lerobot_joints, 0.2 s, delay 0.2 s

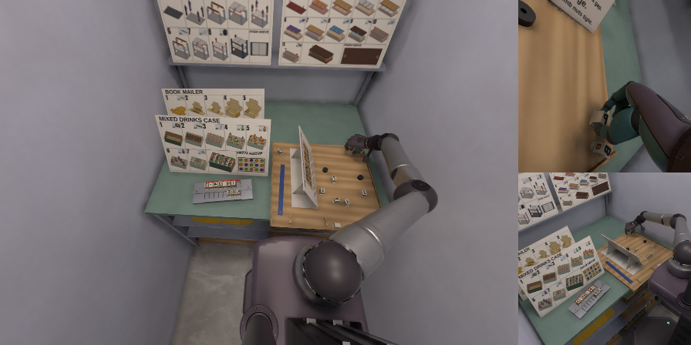R joints 54 97 68 39 -38 46 -96, 698 -319 35, 26 -21 -94, 62 79 0, 9, tips 15 29 124, 16 63 126, 7 43 71, -10 40 63, -21 39 57. Torso joints 822. Base. Head 3 57. Camera 13 155 844, 54 3 -84, 5 -100 0
{"j1.pos": 54.3, "j2.pos": 96.5, "j3.pos": 68.5, "j4.pos": 39.4, "j5.pos": -38.1, "j6.pos": 46.0, "j7.pos": -95.7, "grip.pos": 9, "thumb_x.pos": 15.3, "thumb_y.pos": 29.4, "thumb_z.pos": 124.3, "index_x.pos": 15.8, "index_y.pos": 62.7, "index_z.pos": 125.6, "middle_x.pos": 6.6, "middle_y.pos": 43.4, "middle_z.pos": 70.5, "ring_x.pos": -9.6, "ring_y.pos": 40.1, "ring_z.pos": 62.8, "little_x.pos": -20.6, "little_y.pos": 38.9, "little_z.pos": 56.8, "t1.pos": 822.3, "forward.pos": 0.0, "left.pos": 0.0, "turn_left.pos": 0.0, "pan.pos": 2.8, "tilt.pos": 57.3}

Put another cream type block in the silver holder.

{"j1.pos": 55.5, "j2.pos": 92.8, "j3.pos": 67.9, "j4.pos": 42.5, "j5.pos": -37.7, "j6.pos": 46.7, "j7.pos": -92.9, "grip.pos": 0, "thumb_x.pos": 17.0, "thumb_y.pos": 46.3, "thumb_z.pos": 118.8, "index_x.pos": 18.3, "index_y.pos": 44.7, "index_z.pos": 119.6, "middle_x.pos": 6.6, "middle_y.pos": 43.5, "middle_z.pos": 65.7, "ring_x.pos": -9.5, "ring_y.pos": 40.1, "ring_z.pos": 57.8, "little_x.pos": -20.5, "little_y.pos": 39.7, "little_z.pos": 53.0, "t1.pos": 822.3, "forward.pos": -0.1, "left.pos": 0.2, "turn_left.pos": 0.0, "pan.pos": 2.7, "tilt.pos": 57.3}
